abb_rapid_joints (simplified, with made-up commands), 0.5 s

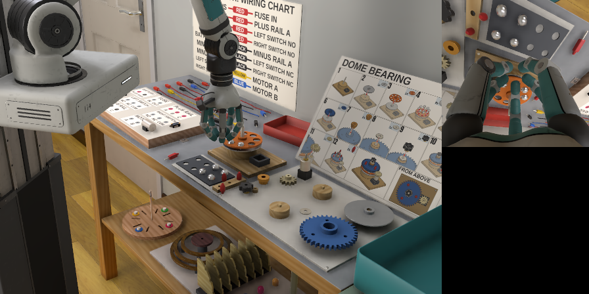R joints -53 39 118 1 23 -56, 327 364 91, 0 0 -100, -33 94 0, 24, tips 0 -20 146, 20 -6 147, 12 16 146, -12 17 146, -20 -6 147. Torso joints 815. Base. Camera 686 -938 682, -24 87 -42, 96 27 0
MoveAbsJ [-53.5,39.2,117.5,0.5,23.0,-56.2], v10, fine, tool0;
g_MoveTo 24.5;
Set_thumb [0.0,-20.2,146.5];
Set_index [19.6,-5.9,146.7];
Set_middle [11.8,16.0,146.1];
Set_ring [-12.1,16.6,146.2];
Set_little [-19.8,-5.9,146.8];
Set_torso [814.9];
Set_base [0.0,0.0,0.0];

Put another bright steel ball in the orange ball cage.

MoveAbsJ [-51.9,42.7,121.3,-0.2,15.9,-46.0], v150, fine, tool0;
g_MoveTo 24.8;
Set_thumb [0.0,-20.1,146.7];
Set_index [19.5,-6.0,146.9];
Set_middle [12.3,16.3,146.6];
Set_ring [-12.0,16.6,146.5];
Set_little [-19.8,-5.9,147.0];
